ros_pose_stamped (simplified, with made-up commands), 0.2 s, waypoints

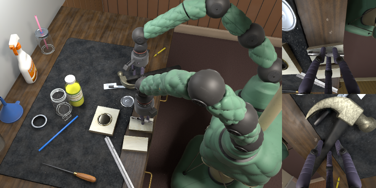R 591 -6 21, -5 12 -99, 94 33 -1, 38. L 442 213 30, 0 0 -100, -75 -67 0, 22. Camera 141 778 1114, 29 -51 -81, -87 -50 0
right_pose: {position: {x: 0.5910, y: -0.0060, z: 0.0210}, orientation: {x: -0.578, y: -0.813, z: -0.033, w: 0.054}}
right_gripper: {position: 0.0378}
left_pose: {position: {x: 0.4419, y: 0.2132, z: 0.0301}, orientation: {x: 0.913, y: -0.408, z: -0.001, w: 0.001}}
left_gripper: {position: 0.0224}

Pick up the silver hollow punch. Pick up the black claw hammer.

right_pose: {position: {x: 0.5911, y: -0.0051, z: 0.0841}, orientation: {x: -0.579, y: -0.813, z: -0.034, w: 0.057}}
right_gripper: {position: 0.0284}
left_pose: {position: {x: 0.4425, y: 0.2131, z: 0.0917}, orientation: {x: 0.913, y: -0.407, z: -0.001, w: 0.000}}
left_gripper: {position: 0.0000}
